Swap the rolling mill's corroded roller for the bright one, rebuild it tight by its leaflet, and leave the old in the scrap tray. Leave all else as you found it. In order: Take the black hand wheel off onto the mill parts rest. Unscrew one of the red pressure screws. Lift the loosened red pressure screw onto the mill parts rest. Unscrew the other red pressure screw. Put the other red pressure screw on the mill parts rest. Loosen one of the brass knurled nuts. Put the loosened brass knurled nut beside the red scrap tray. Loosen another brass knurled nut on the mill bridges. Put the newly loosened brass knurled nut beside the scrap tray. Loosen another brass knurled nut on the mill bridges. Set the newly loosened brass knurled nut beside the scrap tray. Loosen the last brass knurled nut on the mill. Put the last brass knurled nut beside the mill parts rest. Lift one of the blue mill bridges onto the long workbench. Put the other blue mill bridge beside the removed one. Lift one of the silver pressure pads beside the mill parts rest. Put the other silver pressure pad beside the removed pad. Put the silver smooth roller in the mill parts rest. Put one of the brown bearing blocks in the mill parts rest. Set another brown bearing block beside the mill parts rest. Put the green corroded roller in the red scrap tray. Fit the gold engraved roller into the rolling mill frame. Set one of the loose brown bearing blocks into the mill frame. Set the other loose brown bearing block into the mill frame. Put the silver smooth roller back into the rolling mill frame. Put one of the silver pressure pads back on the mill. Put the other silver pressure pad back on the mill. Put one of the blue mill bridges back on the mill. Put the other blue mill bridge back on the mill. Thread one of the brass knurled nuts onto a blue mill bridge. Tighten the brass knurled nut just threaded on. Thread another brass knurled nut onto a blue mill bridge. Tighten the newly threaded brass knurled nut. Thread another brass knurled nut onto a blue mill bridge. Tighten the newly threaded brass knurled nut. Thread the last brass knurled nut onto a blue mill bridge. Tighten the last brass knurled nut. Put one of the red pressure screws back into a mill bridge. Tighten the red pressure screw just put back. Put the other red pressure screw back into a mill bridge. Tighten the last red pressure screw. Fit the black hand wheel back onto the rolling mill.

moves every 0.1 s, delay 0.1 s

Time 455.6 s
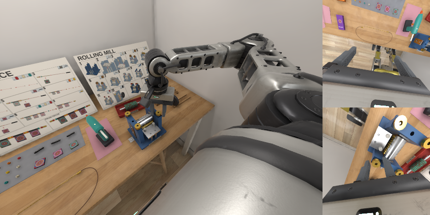C546 R497592321500600500400500506036e568535335 L412537252500600500576500565110e391499185 E460546

R500500500500447500500
R500500500500447500500
R501500500500446499500
R500500500500446499500
R499500500500446500500
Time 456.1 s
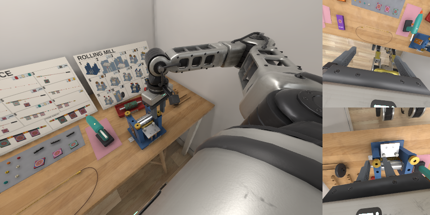C546 R497591321500600500442500419036e568535335 L412536252500600500576500565110e391499185 E460546

R500500500500449500500e500497500 Le500501500
R501500500500468500500
hold
hold
hold
